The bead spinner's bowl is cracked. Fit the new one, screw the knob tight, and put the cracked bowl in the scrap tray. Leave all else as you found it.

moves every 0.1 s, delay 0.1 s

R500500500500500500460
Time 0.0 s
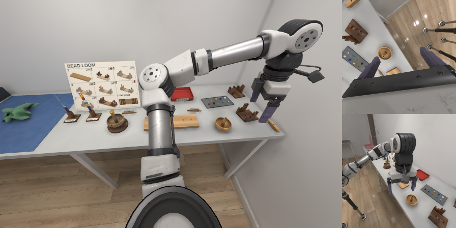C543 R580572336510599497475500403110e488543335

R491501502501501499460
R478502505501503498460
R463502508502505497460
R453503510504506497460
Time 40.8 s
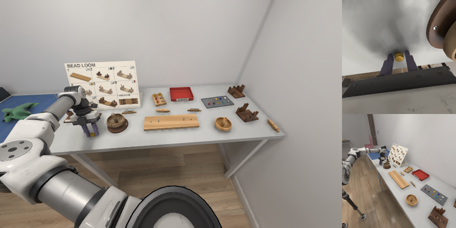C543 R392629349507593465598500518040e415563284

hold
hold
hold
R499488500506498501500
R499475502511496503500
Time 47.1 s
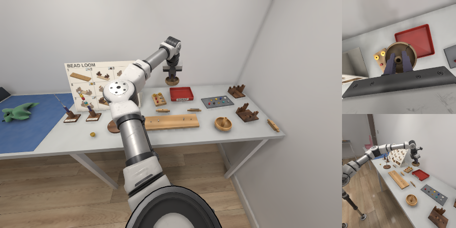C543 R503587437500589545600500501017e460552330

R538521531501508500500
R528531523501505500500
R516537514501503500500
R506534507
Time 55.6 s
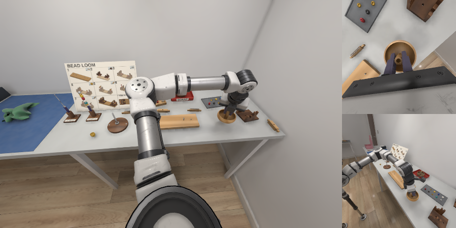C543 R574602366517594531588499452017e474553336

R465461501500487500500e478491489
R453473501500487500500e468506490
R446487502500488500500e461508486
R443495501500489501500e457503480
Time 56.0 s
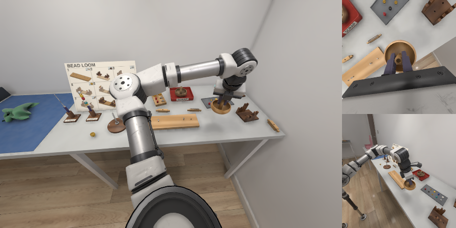C543 R558587367511594533595499469017e466548331

R442500500500489501500e457503477
R443501501500489500500
R443501501500489500500
R442500501500489500500
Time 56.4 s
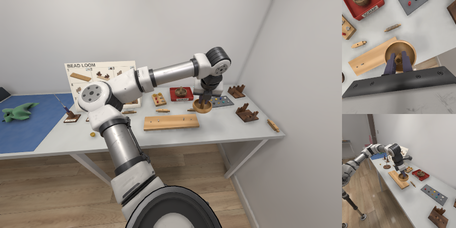C543 R538587367507593535598500482017e449550322

R443500500500489501500
R443500500499489501500e468501466
R443500501499489500500e470500464
R443500501500489500500
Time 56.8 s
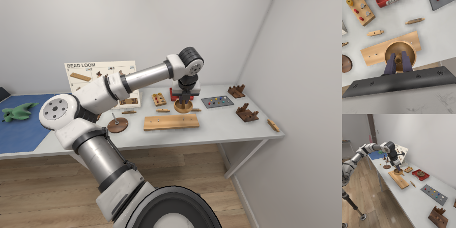C543 R511586368500594535600500500017e433551309

R443500501500490500500
R443500500500490501500
R443500501500489501500
R443500500500489500500
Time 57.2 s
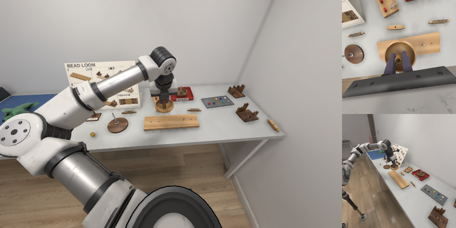C543 R487587368495594535599500515017e422553295

R443500500500489500500
R442499500500489500500
R443500501500489501500
R443500501500489501500
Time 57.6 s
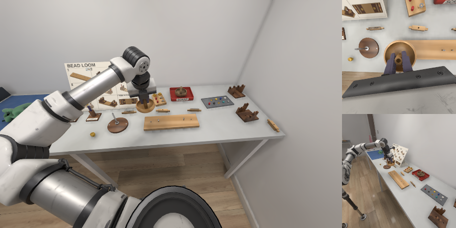C543 R463587369490594533595499530017e416556282

R443500500500489500500e493507480
R443499500500489500500e493509481
R444500500500489500500e495505484
R446500500500490501500
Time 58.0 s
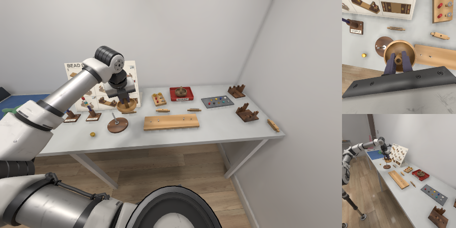C543 R439586369485594531589500545017e412559273

R451503500500491501500
R460506500501492500500
R475511500501495500500
R488514500
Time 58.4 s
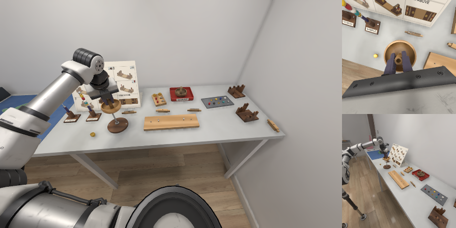C543 R420589369481594529583499556017e411560268

R497511500
hold
R500500500500499500500
hold
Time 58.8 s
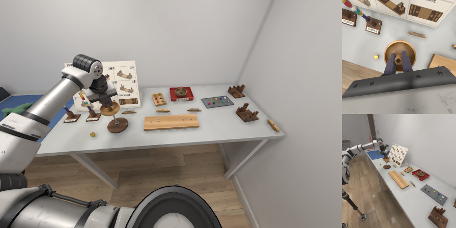C543 R419592369480594529583500556017e410563267

hold
R500505501
R500510501
R500513500
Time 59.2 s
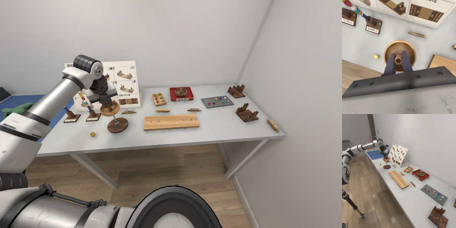C543 R418593369480594529582500557017e410563267

R500514499
R500521500
R500529500
R500533500
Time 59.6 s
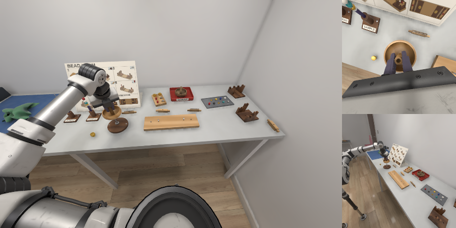C543 R418601369480594529582500557017e410566267

R500531500
R500525500
R500519500
R500510500
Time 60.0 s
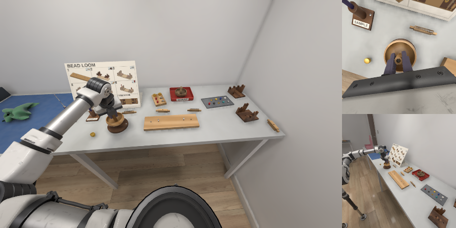C543 R419613369480594529582500557017e409572266

hold
hold
R500500500500500500525
hold
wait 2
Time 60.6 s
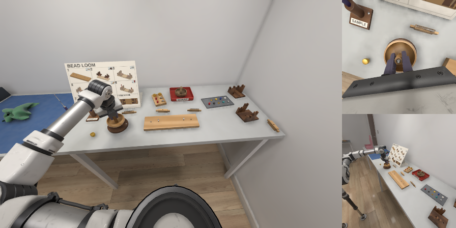C543 R419614369480593529582500557019e409573265

hold
hold
R501494498500497499500
R504482494500491496500
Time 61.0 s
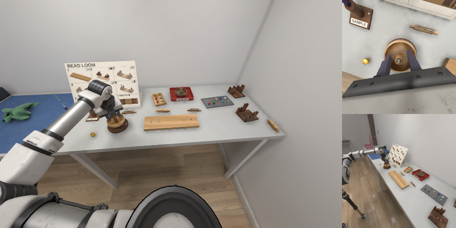C543 R419614369480594529582500557042e409573265

R505468489501484494500
R505458484501477491500
R494462480499471489500e501486495
R474477477497468487500
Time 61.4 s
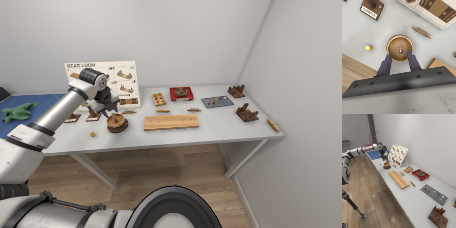C543 R420601364482595525564491576042e409568264

R458493475495467486500
R452502476494468487500e500492489
R454510478493468489500e501488492
R458521480493465491500e501493495
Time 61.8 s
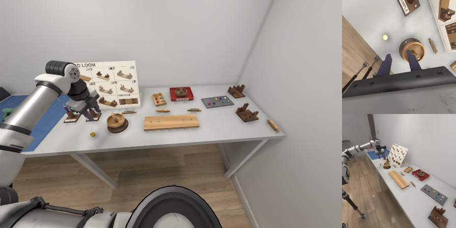C543 R403598354492599512521490597042e409566261

R468531484493466492500e499507501
R480537490495470495500
R492536496496477497500
R498530498498483498500
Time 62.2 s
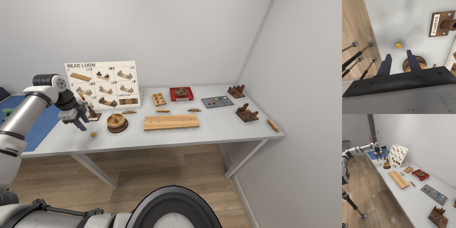C543 R392611348499600502475498597042e409567260

R500519500499489499500
R500509500
hold
hold
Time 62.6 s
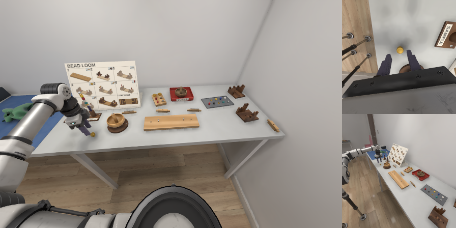C543 R392618348500600500462500592042e408571260

R501509501
R501517502
R500523503
R500522502
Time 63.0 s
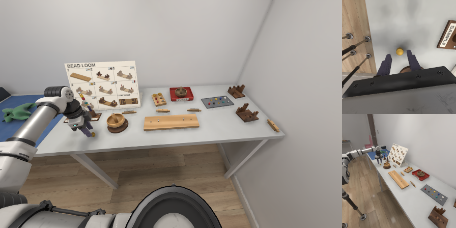C543 R392622349500600500462500593042e408572260

R500518501
R500513500500500500467
R500508500
R500504500
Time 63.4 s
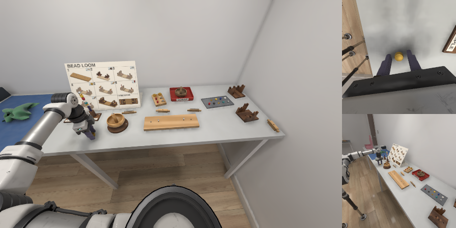C543 R392629349500600500462500593042e408576261

hold
hold
hold
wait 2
R500486500500496500500
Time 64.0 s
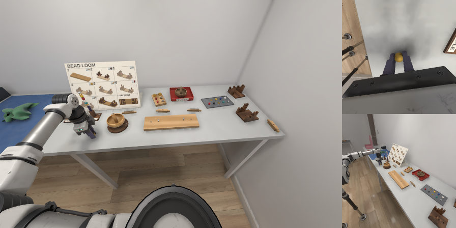C543 R392630349500600500462500593020e408576260

R500472500500492500500
R500457500500489500500
R501450501499487500500
R505446504500484500500
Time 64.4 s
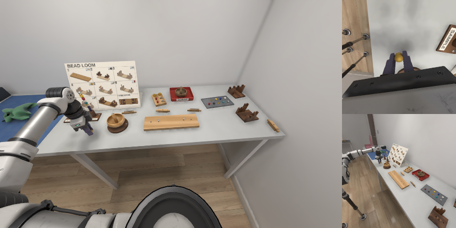C543 R392620349500600500453500588020e408571261

R512450508500483500500e506469511
R523463515500482500500e508467514
R534476523499482500500
R541489528499482500500
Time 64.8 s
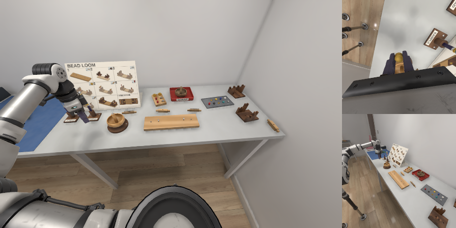C543 R397600353500600500434500575020e411558265

R543497529500484500500
R539503526500486499500
R532505522500488499500
R520510514500490500500
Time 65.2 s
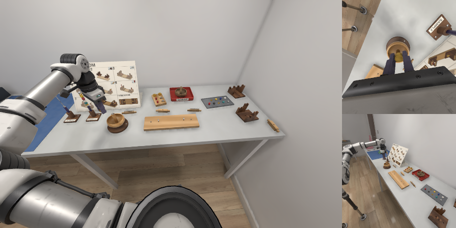C543 R412597363499600500419500559020e414554275

R510513507500492500500
R503510502
hold
hold
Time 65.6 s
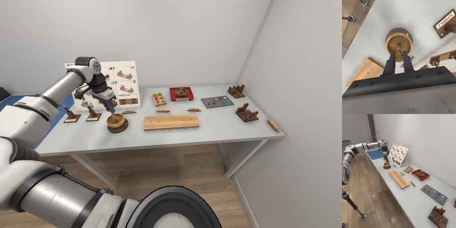C543 R419601368500600499412500548020e415555279

R500500500
R500501500
R500503499
R499505499
R499506499
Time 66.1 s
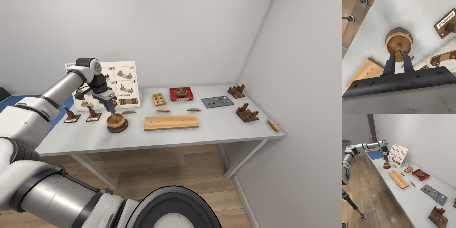C543 R419602368500600499412500548020e415555278

R499506500
R500505500
R500504500501504500500
R499503500501524500500
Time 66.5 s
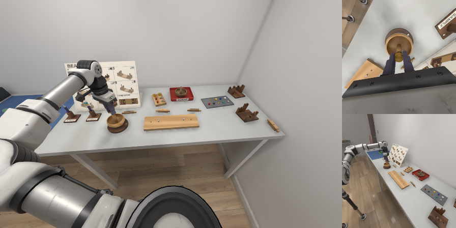C543 R419604368500600499412500548021e414556278

R499502500500547500500
R499502500500560501500
R499502500501563500500
R498502500501564500500
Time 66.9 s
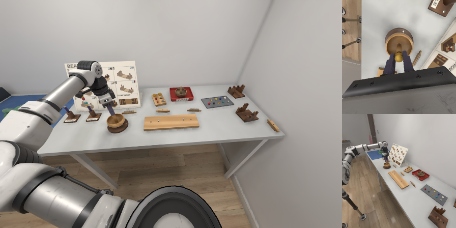C543 R419605368500600500450500586020e414558278

R498502501501564500500
R498502501501564501500
R499502501501563501500
R499502501501563500500e498512500
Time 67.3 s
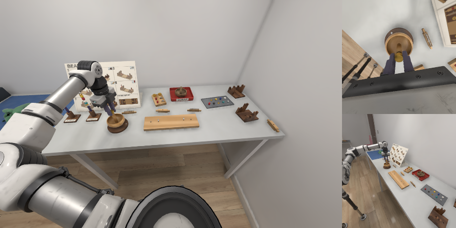C543 R419605368500600499537501593020e413561279

R499502501501563500500
R499502501501564500500e500499499
R499502501501564500500e501492498
R499502501501563500500
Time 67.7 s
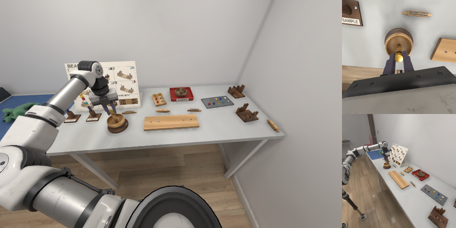C543 R420605368500600499596501530020e413563280

R500502501501563499500
R500502501501564499500
R500502501501564500500
R500502501501564500500e500497499
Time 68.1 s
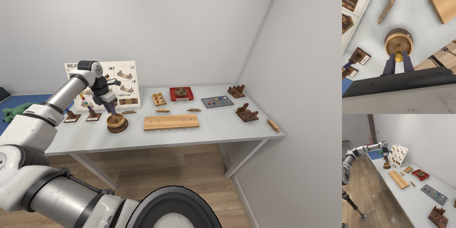C543 R420605368500600500589500454020e413563279

R500502500501563500500e500494498
R500502500501560500500
R500501500500557500500
R500500500500556500500
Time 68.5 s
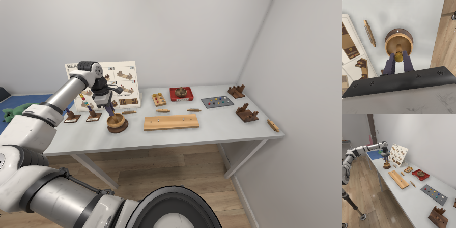C543 R420605368500600500520500402020e413562279

R500500500501556500500
R500499500501555500500e500497497
R500498499501555500500e501490497
R499498499501555500500
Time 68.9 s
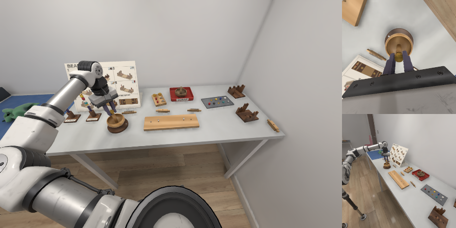C543 R420605368500600500443500417020e413563279

R499497499501551500500
R499497499500533500500
hold
hold
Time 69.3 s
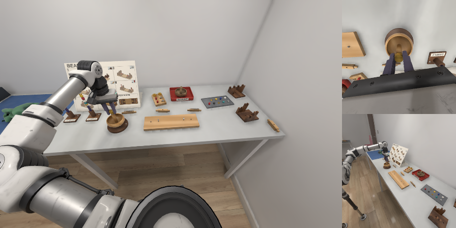C543 R420605367500600500402500480020e413562279

R499497499500500500500
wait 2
R499498500500498500511
R499500500500493500500
R499500500500473500500
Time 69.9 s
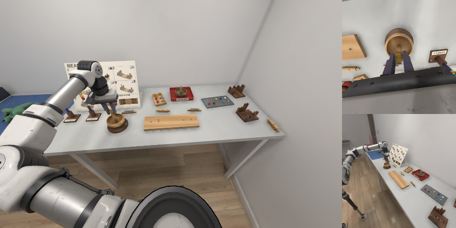C543 R420605367500600500402500482020e413563279

R499500500500453500500
R500500500500443500500
R501500500500441499500
R500500500500440499500
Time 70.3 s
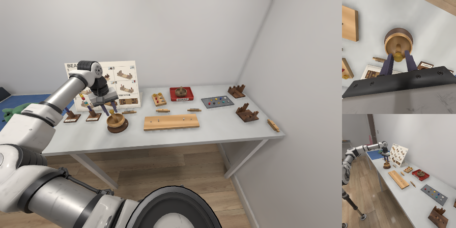C543 R419605368499600500426500433031e413561279

R500500500499440500500
R500500500499441500500
R500500500500441500500
R500500500500440500500
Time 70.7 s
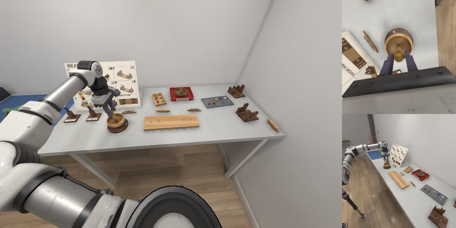C543 R419605368500600500492500400031e414558278

R500499500500440500500
R500500500500441500500
R500500500500441499500
R500500500500441499500
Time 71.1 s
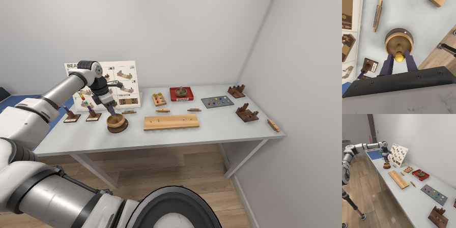C543 R419605368499600500569500428031e415554278

R500500500499440500500
R500500500499440500500
R500500500500441500500
R500500500500441500500e501496499
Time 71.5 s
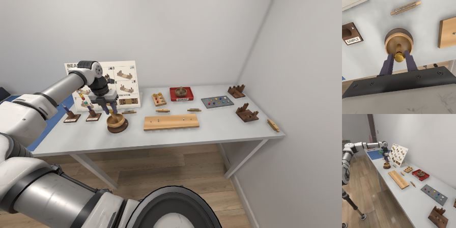C543 R419605368500600500600500505031e416549278

R500500500500441500500e500500500
R500500501499441500500
R500500500499440500500e500501501
R500499500500440500500e499503500
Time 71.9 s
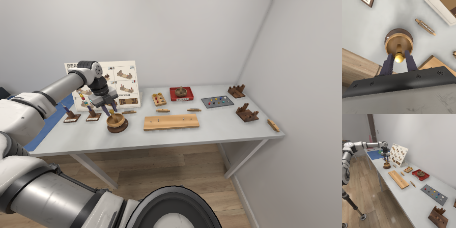C543 R419605368500600500554500584031e417547277

R500500500500441500500
R500500500500441500500e499502500
R501500500500441500500
R500501500499440499500
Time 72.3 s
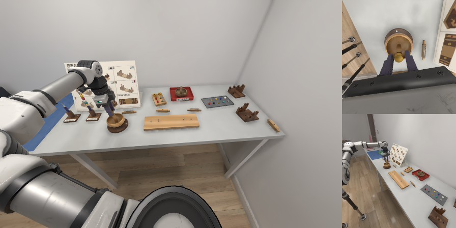C543 R419604368499600500473500596031e417548277

R500500500499444499477e504491500
R500499500500461500500
R500500500500481500500
R500500500500493500500
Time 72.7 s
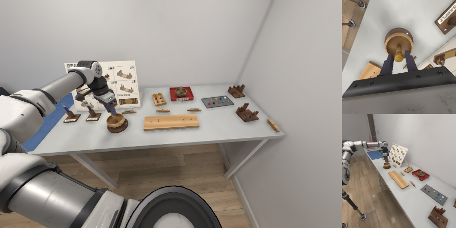C543 R419605368500600500415500553031e418545277

hold
hold
hold
hold
R499500500500524500500
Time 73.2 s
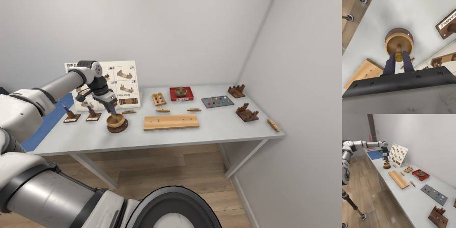C543 R419604368500600500412500547020e418545277

R499500500500548500500
R499500500501559500500
R499500500501560500500
R499500500501560501500
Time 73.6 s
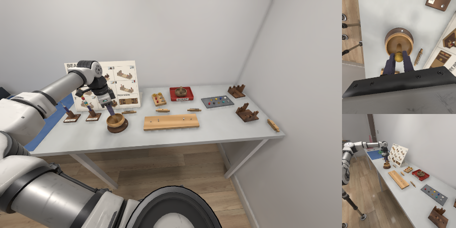C543 R419605368500600500458500591020e417548277

R499500500501560501500
R499500500501560500500
R499500500501560500500
R499500501501560500500
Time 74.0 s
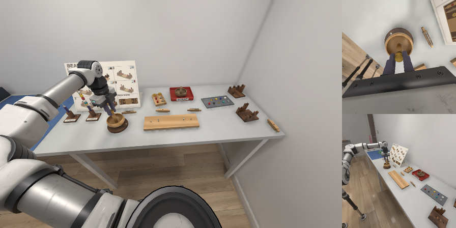C543 R419605367500600499531501595020e415552278

R499500501501560500500
R499500501501560500500
R499500501501560499500
R499500501501560499500
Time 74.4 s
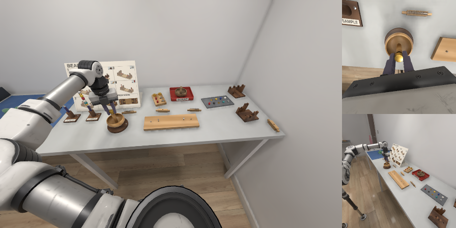C543 R419605367499600499596501529020e414556279

R499500501501560499500
R499500501501560499500
R499500501501560499500
R499500500501560500500
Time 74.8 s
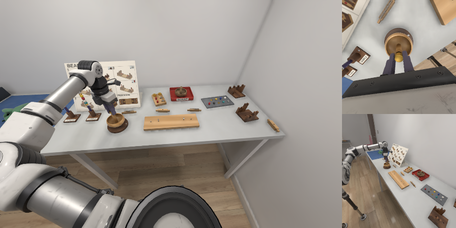C543 R419605368500600499584500446020e414560279

R499500500501560500500
R499500500501560500500
R499500500501560500500
R499500500501560500500e500498499
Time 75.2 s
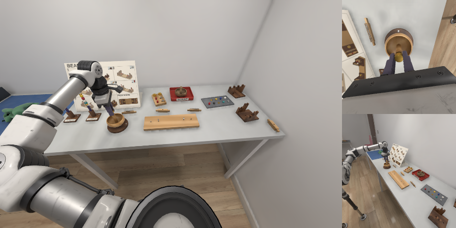C543 R419605368500600500525500403020e413563279

R499500500501560500500e501492499
R499500500501560500500
R499500500501560500500
R499500500501560500500
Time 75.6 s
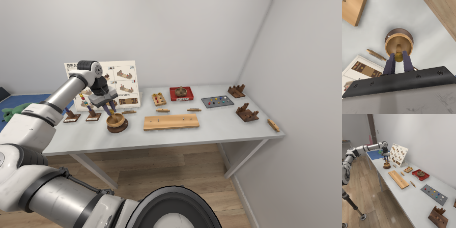C543 R419605368500600500435500424020e413561279

R499500500501556500500
R499500500501536500500
hold
hold
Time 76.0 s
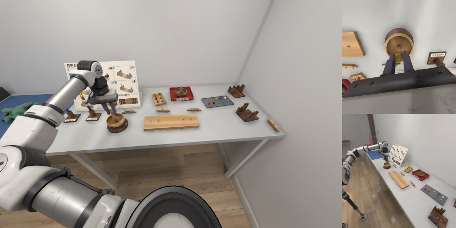C543 R419605368500600500402500478020e413564280

R499500500500500500500
hold
hold
R500500500500500500500
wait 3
R499500500500498500511
R499500500500493500500
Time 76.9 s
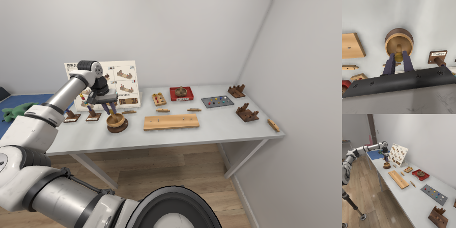C543 R420605368500600500402500479020e413564280

R499500500500474500500
R499500500500454500500
R500500500500443500500
R500500500500441500500
